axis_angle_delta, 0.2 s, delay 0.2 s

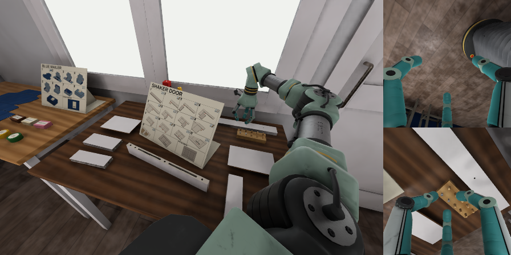R 353 -699 106, 1 0 -100, -73 -68 -1, 40, tips 0 -28 147, 24 14 146, -24 14 147. L 302 442 197, -7 -2 -100, 16 -99 0, 104, tips 0 60 147, 52 -30 147, -52 -30 146. Base. Head -44 38. Camera 86 -60 544, 57 -55 -62, -69 -72 0

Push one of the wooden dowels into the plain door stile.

right position: -0.6 -0.2 -3.8; rotation: 0.10 0.21 -0.97 0.8; gripper: 1.7; thumb: 0.0 1.1 0.0; index: -0.9 -0.5 0.0; middle: 0.9 -0.6 0.0
left position: 0.0 0.0 0.0; gripper: 10.5; thumb: 0.0 0.0 0.0; index: 0.0 0.0 -0.1; middle: 0.0 0.0 0.0
base: 0.0 0.0 0.0
head: 0.1 0.0
